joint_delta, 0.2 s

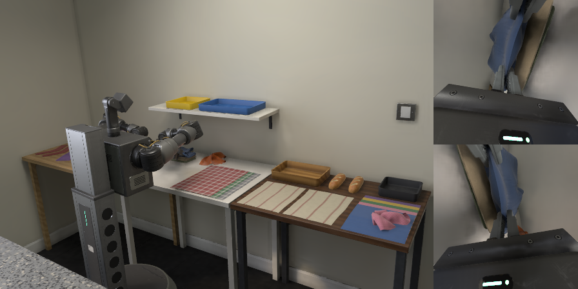R joints 98 -8 -106 91 -59 -53 81, 624 124 864, 84 28 -47, 47 5 88, 8. L joints 100 44 -112 126 -43 -61 61, 613 227 864, 88 -10 -47, -47 -5 -88, 8. Torso joints 571. Base. Camera -1051 -1691 1645, 71 64 -29, 65 -75 -6

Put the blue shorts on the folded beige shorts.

R499502501502503499501518 L497508502501516504479506 B500500500
